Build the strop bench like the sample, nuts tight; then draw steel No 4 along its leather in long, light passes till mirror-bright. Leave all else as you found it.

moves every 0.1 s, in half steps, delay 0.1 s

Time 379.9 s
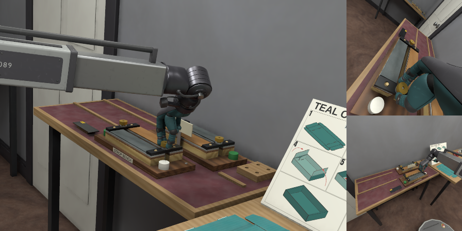C516 R497609563499600499471501596019t515530621i524563623m507565623r492531577l482532568e483556530

R502498500500612498500t502517494i499493498m499491497r500499496l502500496
R502498500500612498500r500499496l501499496
R502498500501612496500r500499496l501499496
R502498500499610496500m500490496r500499496l501499496
R502498500499608498500r500499496
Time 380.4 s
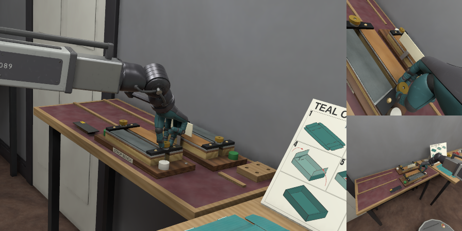C516 R497610564498600499568502573018t515531621i524563623m506565623r492529571l484530562e457556533

R502500500499604498500i498492498r500499496l500500498
R502500500499604498500t502516495r500499496l500500498
R502498499499606498500
R502498499499608498500
R502500499499612498500r500500497l500501499
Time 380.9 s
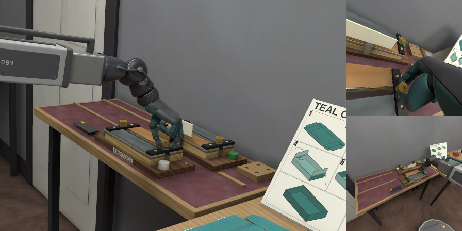C516 R498610564498600501599502484018t515531621i524563623m506565623r492528567l483530558e450556553

R503500497498612500500
R503498497498612501500
R502498499498612501500
R502500499498612501500
R501500496498612501500
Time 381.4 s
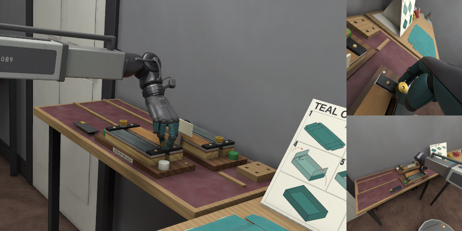C516 R498610564500600501536501407018t516531622i524563623m506565622r492528565l483531557e467557574

R501498496500602502500t500511496i499494499m500493498r500501499
R501498496500560502500t500503499i500498500m500498500r500500499
R500500498500520502500t501500500i500501500m500501500r500499500
Rt501500500r500499500
R500500498t501500500i500501500m500501500
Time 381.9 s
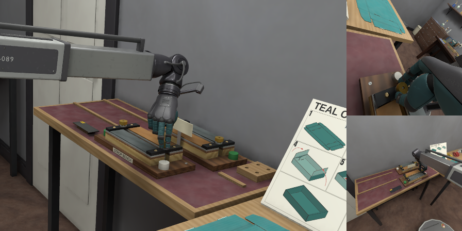C516 R498609563500600500479500402021t516529622i524564623m507566623r492527565l483531557e480557577

Rt500499500i500501500m500501500
Rt500497500i500504500m500503500
Rt500496500m500503500
hold
R502500499500498500500t500498500i500502500r500500503l500500506
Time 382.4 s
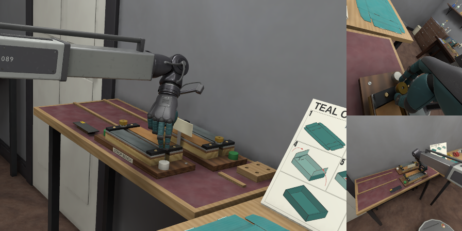C516 R498609563500600500479500402029t516525622i524568623m507569623r492527565l483531557e480557577

R502500499500464500500t499499500m500501500r499502507l500500505
R500500500500420500500l499501509
R498498500500394500500i500501500l500500504
R500498500500388500500r500502505l500500505
R500500500500386498500r500502505l500500505
